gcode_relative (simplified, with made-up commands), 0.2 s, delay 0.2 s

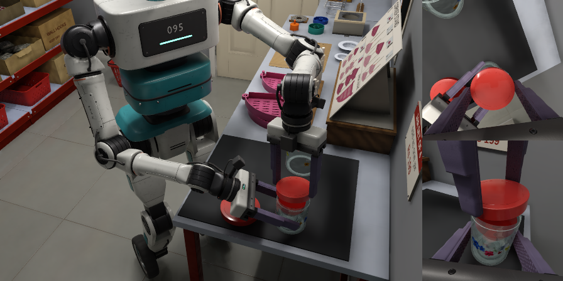R 595 81 44, 56 72 -41, 79 -61 0, 78. L 588 81 138, 15 -4 -99, 93 36 12, 88. Base. Camera 1070 -412 814, -69 38 -62, 51 86 -4

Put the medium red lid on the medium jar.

T1 G91 G1 X0.0 Y0.0 Z0.0 A0.0 B0.0 C0.0 S68.0
T2 G91 G1 X2.4 Y-1.4 Z-1.8 A0.0 B0.0 C0.0 S78.8
